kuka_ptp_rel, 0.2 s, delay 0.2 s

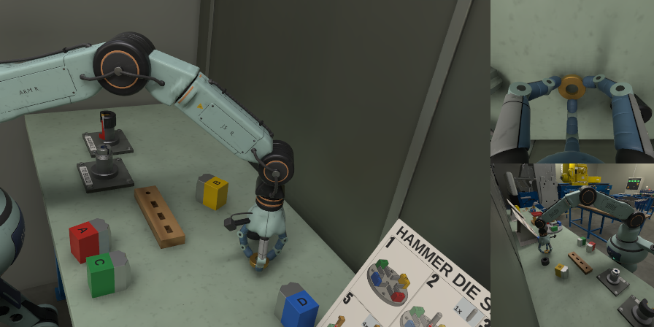R joints 23 54 64 4 55 -91, 574 -252 26, 0 0 -100, 41 91 0, 39, tips 0 -28 146, 24 13 146, -24 14 146. Torso joints 274. Base. Camera 178 -982 728, 36 80 -49, 93 -35 11

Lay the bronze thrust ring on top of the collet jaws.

PTP_REL {A1 -0.67, A2 -6.10, A3 3.75, A4 -0.27, A5 2.37, A6 -2.22}
GRIP(24.7)
